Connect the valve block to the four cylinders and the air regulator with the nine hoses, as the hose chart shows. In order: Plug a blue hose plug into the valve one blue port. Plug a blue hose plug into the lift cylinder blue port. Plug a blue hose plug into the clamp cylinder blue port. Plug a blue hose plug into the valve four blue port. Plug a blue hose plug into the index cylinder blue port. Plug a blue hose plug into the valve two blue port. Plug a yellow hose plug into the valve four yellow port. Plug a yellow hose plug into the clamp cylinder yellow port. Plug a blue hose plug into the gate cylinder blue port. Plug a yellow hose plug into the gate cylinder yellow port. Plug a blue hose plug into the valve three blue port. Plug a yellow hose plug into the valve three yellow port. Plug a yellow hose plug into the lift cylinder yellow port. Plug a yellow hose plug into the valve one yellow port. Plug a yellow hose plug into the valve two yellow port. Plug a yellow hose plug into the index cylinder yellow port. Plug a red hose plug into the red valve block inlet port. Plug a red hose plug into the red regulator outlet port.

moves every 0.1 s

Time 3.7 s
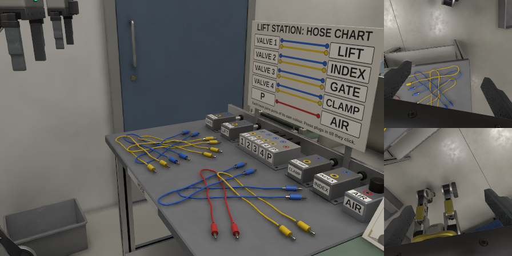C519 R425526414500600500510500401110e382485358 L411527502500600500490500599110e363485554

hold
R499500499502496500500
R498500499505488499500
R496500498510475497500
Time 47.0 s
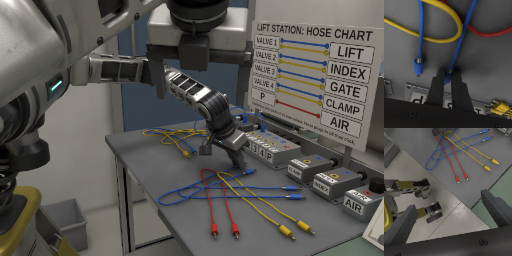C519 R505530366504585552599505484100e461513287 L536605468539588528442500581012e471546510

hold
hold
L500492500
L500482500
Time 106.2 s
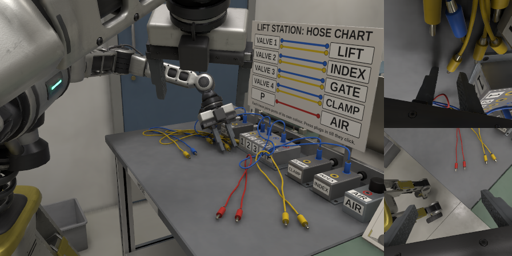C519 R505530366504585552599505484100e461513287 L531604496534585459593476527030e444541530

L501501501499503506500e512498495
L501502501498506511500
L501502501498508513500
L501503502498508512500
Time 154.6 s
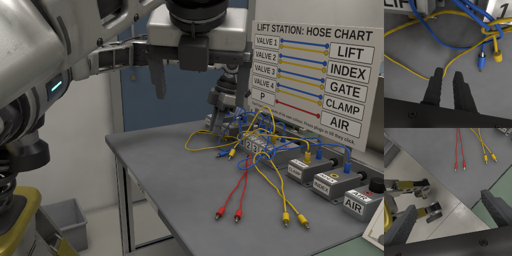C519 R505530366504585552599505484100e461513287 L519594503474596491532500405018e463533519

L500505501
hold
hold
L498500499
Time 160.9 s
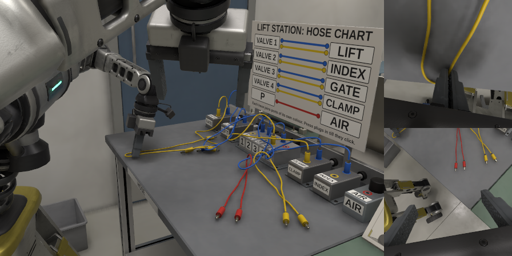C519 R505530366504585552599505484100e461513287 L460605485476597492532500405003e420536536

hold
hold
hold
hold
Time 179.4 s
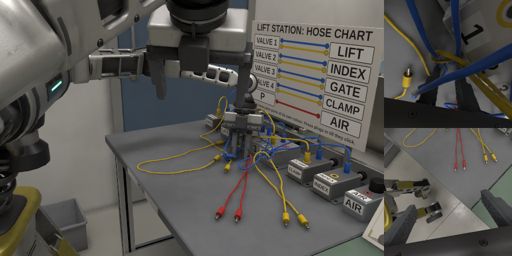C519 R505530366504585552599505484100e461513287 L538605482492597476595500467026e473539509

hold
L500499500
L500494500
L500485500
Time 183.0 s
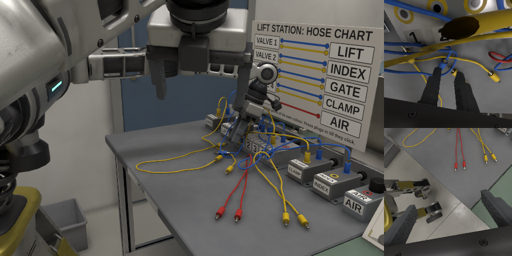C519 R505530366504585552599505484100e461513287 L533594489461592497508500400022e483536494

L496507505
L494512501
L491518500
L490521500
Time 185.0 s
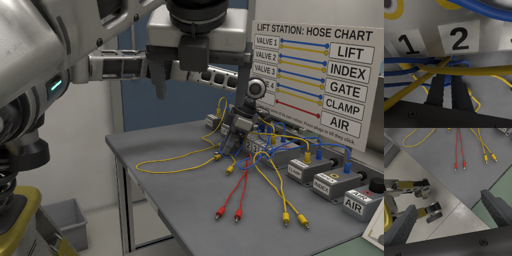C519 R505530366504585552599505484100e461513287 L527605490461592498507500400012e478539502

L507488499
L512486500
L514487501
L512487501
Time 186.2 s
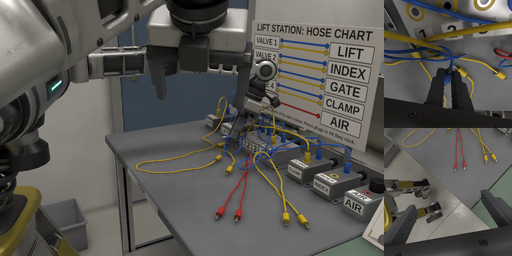C519 R505530366504585552599505484100e461513287 L532592491461592497507500400012e482535495

hold
hold
L500494500
L500485500
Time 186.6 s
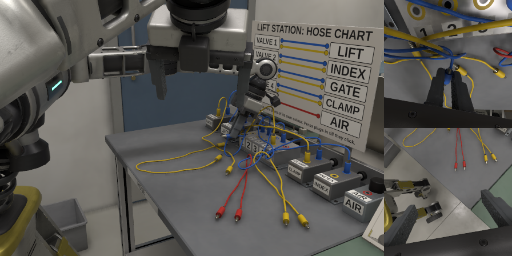C519 R505530366504585552599505484100e461513287 L532590491461592497507500400012e482535495

L500473500
L501465500501500499500
L504465501503499491500e491475515
L509469501506498481500
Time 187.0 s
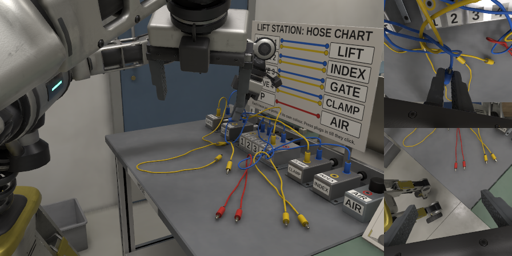C519 R505530366504585552599505484100e461513287 L534577491469595500508503400012e480527498

L519479503509497469500
L532490505511495459500
L540497505511495453500
L543496504510495450500e472502529
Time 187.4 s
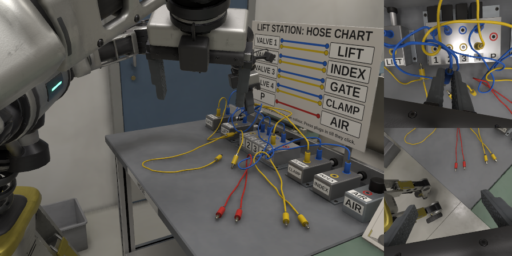C519 R505530366504585552599505484100e461513287 L548573493528595516519511402012e468522513

L540495503508496452500e477504522
L536495502506498457500e486509514
L532497501505499461500e492514509
L528504501504499465500
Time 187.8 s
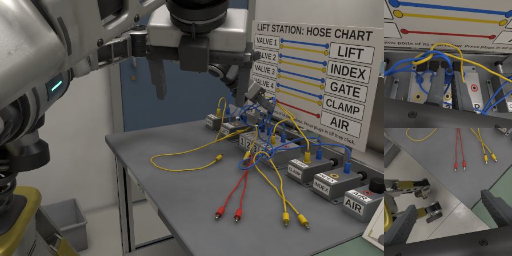C519 R505530366504585552599505484100e461513287 L562571494577559525528504404012e461525520

L522511501503500471500
L513517500502500483500
L505519500501500493500
L502520500
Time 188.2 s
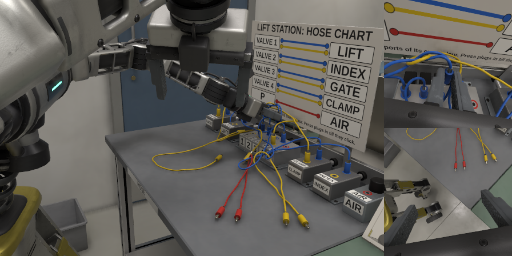C519 R505530366504585552599505484100e461513287 L567578494587541526529500404012e462535520

L501520501
L500516500
L500511499
L500506499
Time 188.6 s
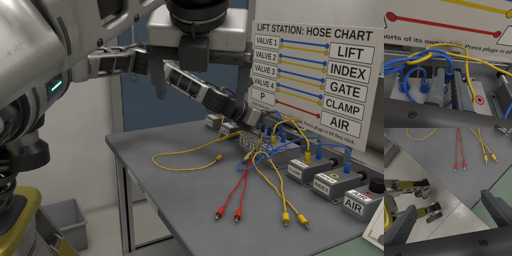C519 R505530366504585552599505484100e461513287 L567584494587541526529500404012e463538519

hold
hold
hold
L500501500
L499503500501500499500
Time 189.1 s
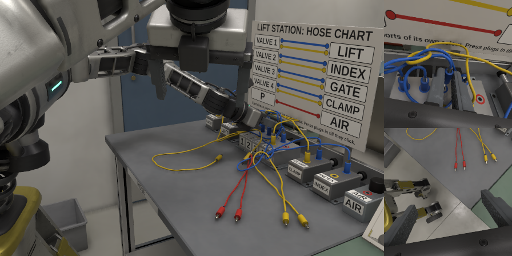C519 R505530366504585552599505484100e461513287 L567584494587541526529500404012e463538519

L499505500501500498500
L500505500
L500505500
L500506500
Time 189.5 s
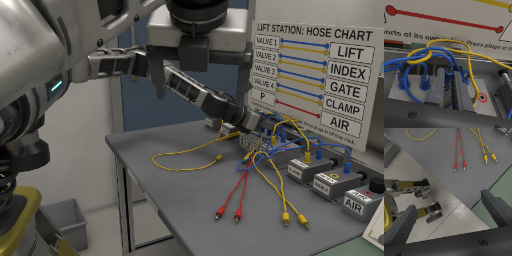C519 R505530366504585552599505484100e461513287 L567586494588539527529500404012e463540519

L500506500
L501506500
L501507500
L500509500
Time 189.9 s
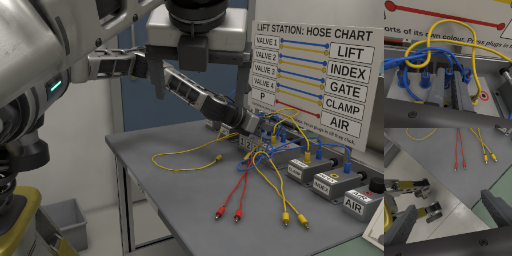C519 R505530366504585552599505484100e461513287 L567588494588538527529500404012e463541518

L500510500499501502500
L500512500
L499511500
L499513500499500503500
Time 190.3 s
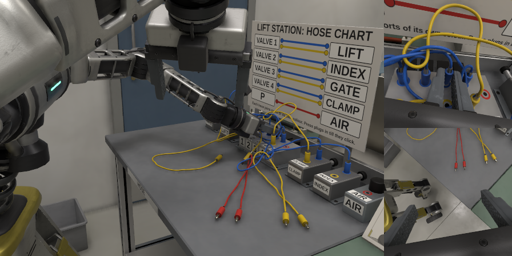C519 R505530366504585552599505484100e461513287 L567589494589538526528500404012e463542518

L499515500
L499516499499500504500
L498518499
L498520499499500505500
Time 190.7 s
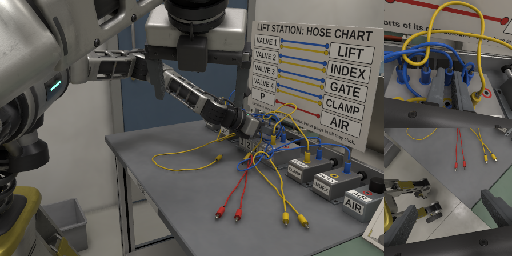C519 R505530366504585552599505484100e461513287 L567590494588539527529500404012e464543518

L498519499
L498521499498500506500
L497523499
L497525499
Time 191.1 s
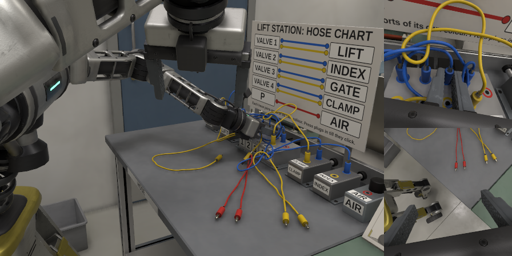C519 R505530366504585552599505484100e461513287 L567591494588539527529500404013e464543518

L497526499
L502501501500500500500
hold
hold
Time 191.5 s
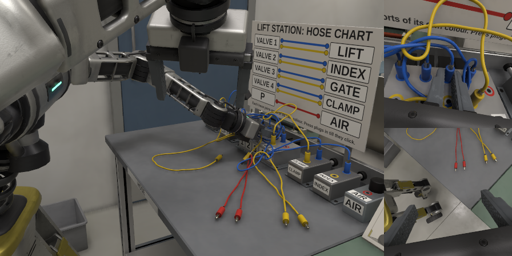C519 R505530366504585552599505484100e461513287 L567592494588539527529500404012e464543518

L501498500500500500500
hold
hold
L501498500500500500510
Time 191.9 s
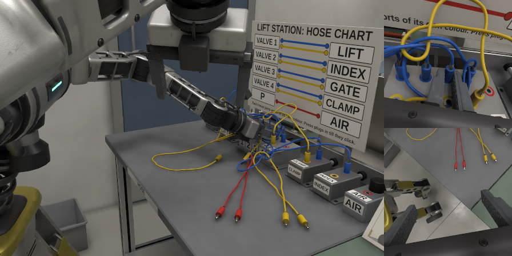C519 R505530366504585552599505484100e461513287 L567592494588539527529500404017e464543518

L501498500500500499509
hold
L500501501500500500500
L499500500
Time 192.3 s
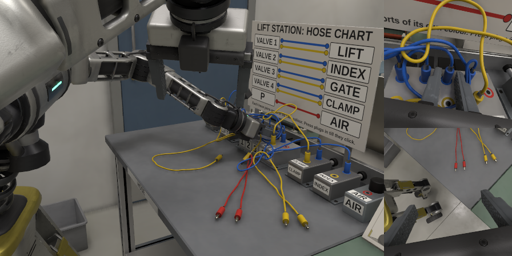C519 R505530366504585552599505484100e461513287 L567592494588539527529500404021e464543518

L494497498
L488492496
L482484495
L478476493
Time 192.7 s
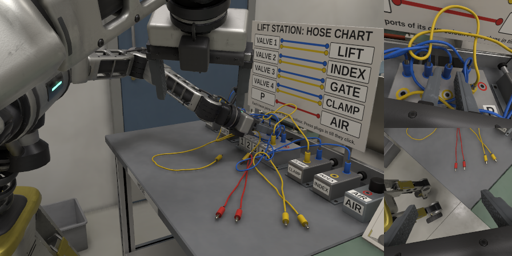C519 R505530366504585552599505484100e461513287 L561587493588539527529500404021e461541520

L476468493
L477466492499499503500
L480471490494498513500
L483481486490497523500
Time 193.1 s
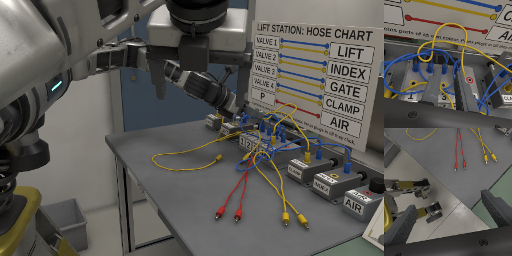C519 R505530366504585552599505484100e461513287 L552574489582551526531498405021e456534524

L484494482487495532500e514487490
L482504479485494537509e523496483
L479517476483494541500
L478524475483493543500
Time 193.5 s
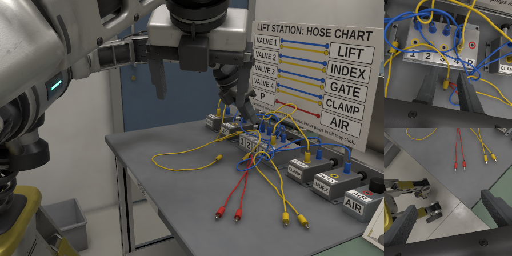C519 R505530366504585552599505484100e461513287 L544577480540590515541497409030e464530518

L483529479487494533500
L490530487493496519500
L495527496
L498521500499500502500
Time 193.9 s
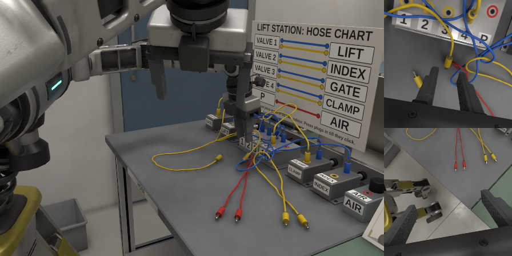C519 R505530366504585552599505484100e461513287 L540589475516598508546500411030e471534511

L500512500
L500505500500500500500
hold
L500500500
hold
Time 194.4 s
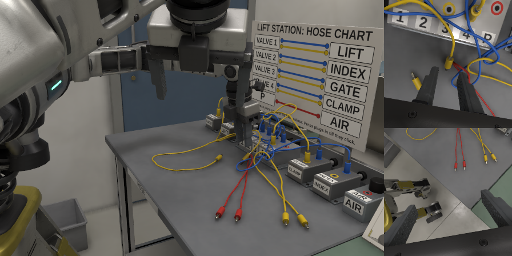C519 R505530366504585552599505484100e461513287 L540591475515599508545500411030e471535511

L502500501
L503501501501500499500
L504507501501499498500
L504515501501499498500
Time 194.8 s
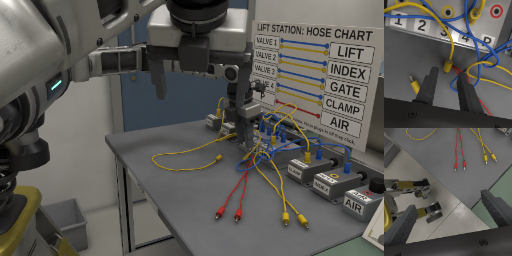C519 R505530366504585552599505484100e461513287 L541593475517598509546500411030e472536511

L505520502
L505520502
L503517502
L501514501
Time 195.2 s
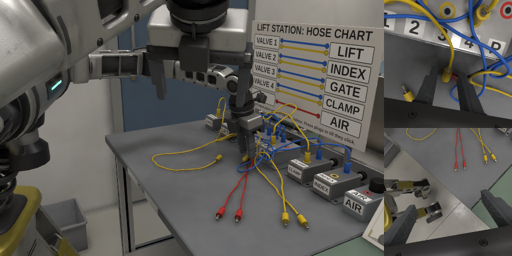C519 R505530366504585552599505484100e461513287 L543601476517598509546500411030e472539510

L500508500
L499504500
hold
hold
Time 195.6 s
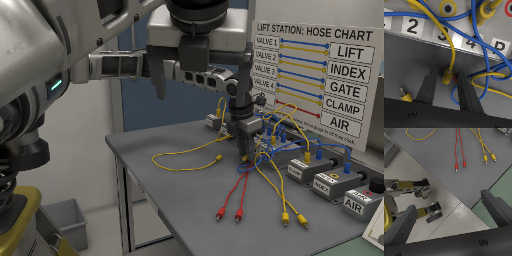C519 R505530366504585552599505484100e461513287 L543602476518598509546500411030e472540510

hold
L500500500500500500470
hold
hold
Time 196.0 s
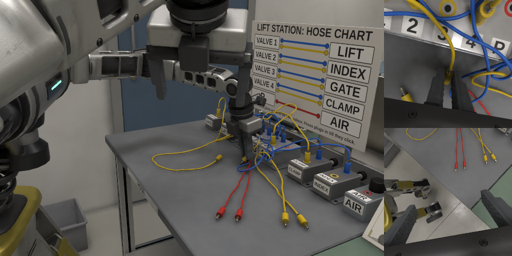C519 R505530366504585552599505484100e461513287 L542602476518598509546500411012e472540510

hold
hold
hold
L500496500
L500491500
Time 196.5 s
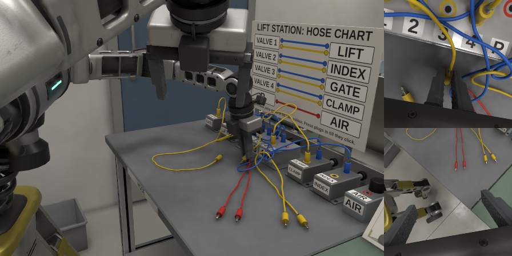C519 R505530366504585552599505484100e461513287 L542601476518598509546500411012e472540510

L500486500e500490501
L500483500
L500484500
R500500500 L500488500
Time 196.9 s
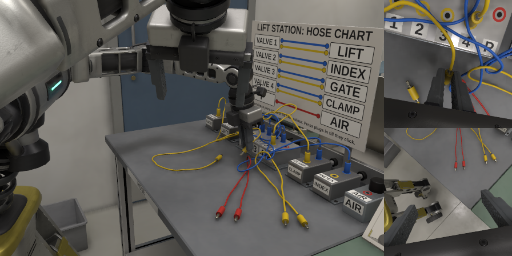C519 R505530366504585552599505484100e461513287 L542595476518598509546500411012e472537510

L501493500
hold
L500500500
hold
L500499500
L500491500
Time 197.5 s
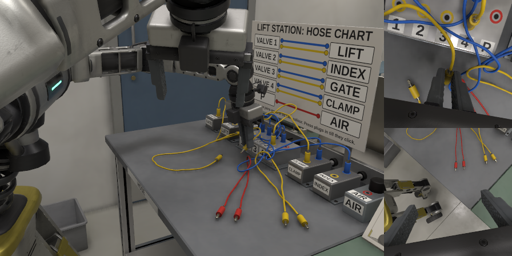C519 R505530366504585552599505484100e461513287 L543593476518598509546500411012e472536510

L500482500
L500471500
L501464500501501498500
L504461503504503490500
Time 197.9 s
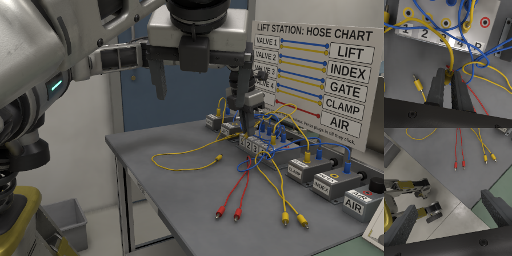C519 R505530366504585552599505484100e461513287 L543582476519598509546500411012e472531510

L508465507507504481500
L513476513510506474500
L516489517512507470500e476501522
L517499519513507469500
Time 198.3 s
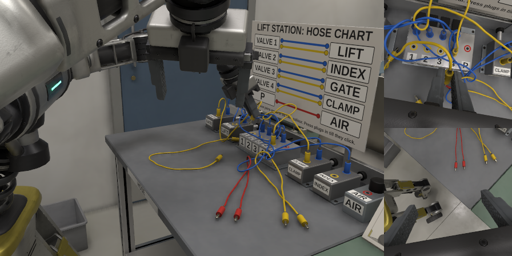C519 R505530366504585552599505484100e461513287 L548572481552583519538498407012e464529518

L517502518513507469500
L514509515512506473500
L510516512509504479500
L506520508506502487500
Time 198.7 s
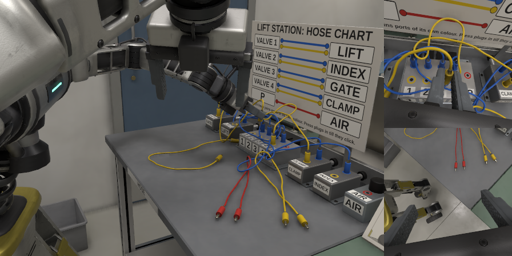C519 R505530366504585552599505484100e461513287 L554575488581553525530500405012e457536523

L503521503
L504520502
L506517502
L508510503
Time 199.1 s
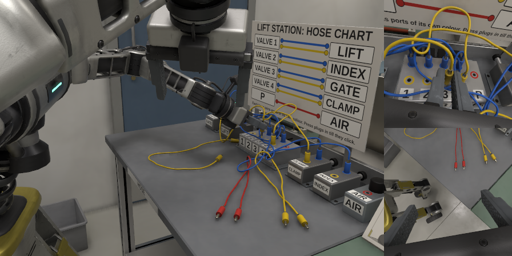C519 R505530366504585552599505484100e461513287 L556584489583549526529501404012e458541523

L508504502
L508501502
L506500502
hold
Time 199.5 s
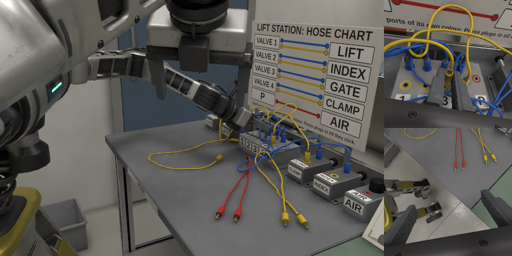C519 R505530366504585552599505484100e461513287 L559585490583549526529501404012e460541521

L501499500
hold
hold
hold
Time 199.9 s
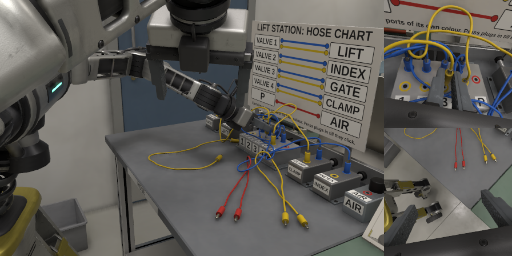C519 R505530366504585552599505484100e461513287 L559585490583549526529501404012e460541521

L500502500500500498500
L500504500500500496500
L499505500
L499506500
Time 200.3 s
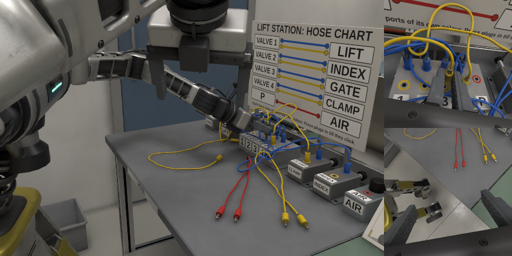C519 R505530366504585552599505484100e461513287 L559586490585546526529500404012e459543521

L500506500
L500506500
L500506500
L500507500
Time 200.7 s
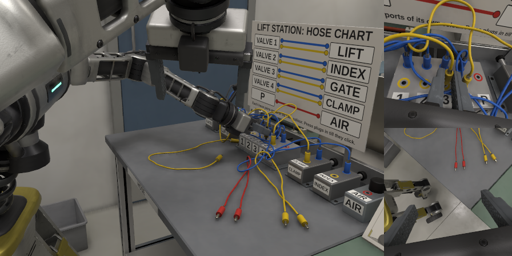C519 R505530366504585552599505484100e461513287 L559588490585545526529500404012e459544521

L500509500
L500510500
L500510500499500502500
L499511500
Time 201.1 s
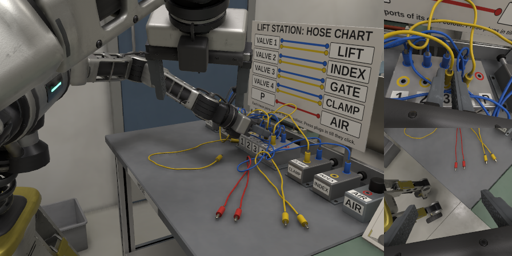C519 R505530366504585552599505484100e461513287 L559589490585545526529500404012e459545521

L499513500499501503500
L499515500
L498517500499500504500
L498519500
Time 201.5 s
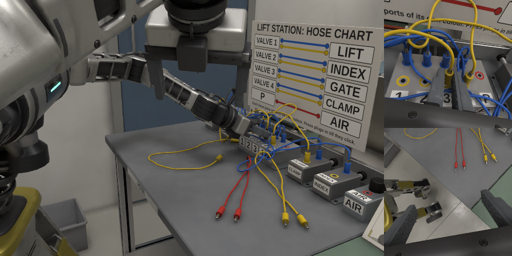C519 R505530366504585552599505484100e461513287 L559591490585545526529500404012e459545521

L498521499499500505500
L498519499
L498521499498500505500
L497523499498500506500
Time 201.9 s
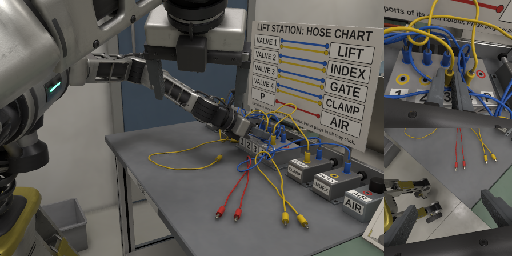C519 R505530366504585552599505484100e461513287 L559591490586544526529500404012e460546521

L502502501500500500500
hold
hold
L501502500500500501500
